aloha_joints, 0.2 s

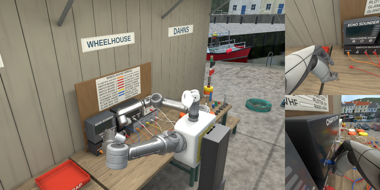R joints 99 12 -104 51 -112 91 -15, 774 -29 183, 59 -6 -80, -4 -100 5, 6, tips 16 37 133, 16 70 135, 7 48 68, -11 46 61. L joints 109 106 -116 130 -117 41 -88, 499 345 252, 17 -39 -91, -91 -41 0, 16, tips 15 -28 134, 16 -74 135, 7 -47 80, -11 -44 71. Torso joints 783. Base. Camera -456 1078 1168, 61 -69 -38, -76 -65 -3
[1.902, 1.857, -2.027, 2.268, -2.037, 0.708, -1.539, 0.15, 0.015, -0.028, 0.134, 0.016, -0.074, 0.135, 0.007, -0.047, 0.080, -0.011, -0.044, 0.071, 1.730, 0.217, -1.813, 0.896, -1.957, 1.589, -0.270, 0.06, 0.016, 0.037, 0.133, 0.016, 0.070, 0.135, 0.007, 0.048, 0.068, -0.011, 0.046, 0.061, 0.783, 0.000, 0.000, 0.000]

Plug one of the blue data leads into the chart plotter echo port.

[1.902, 1.857, -2.027, 2.270, -2.038, 0.708, -1.538, 0.15, 0.015, -0.028, 0.134, 0.016, -0.074, 0.135, 0.007, -0.048, 0.080, -0.011, -0.044, 0.070, 1.740, 0.258, -1.820, 1.017, -1.971, 1.582, -0.175, 0.10, 0.016, 0.032, 0.133, 0.016, 0.072, 0.135, 0.007, 0.048, 0.074, -0.011, 0.044, 0.069, 0.783, 0.000, 0.000, 0.000]
